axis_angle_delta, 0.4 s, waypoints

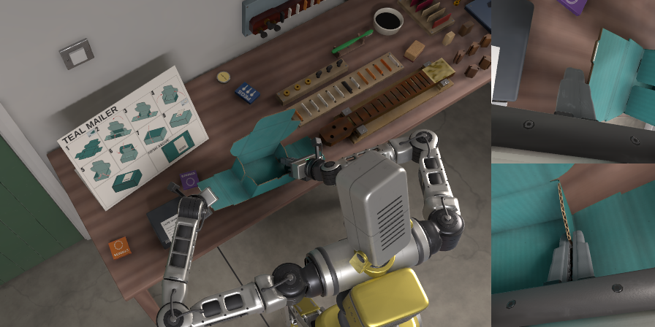R 486 43 30, 69 41 -60, 21 -90 -37, 2. L 404 347 105, 41 -25 -88, 22 -91 36, 0. Base. Camera -226 448 1638, 42 -15 -90, -33 -94 1

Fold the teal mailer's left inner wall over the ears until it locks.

right position: -0.1 0.4 0.0; rotation: -0.96 -0.27 0.00 7.9; gripper: 0.0
left position: 0.8 -3.1 2.3; rotation: -0.97 -0.23 0.01 8.8; gripper: 3.5
base: 0.0 0.0 0.0
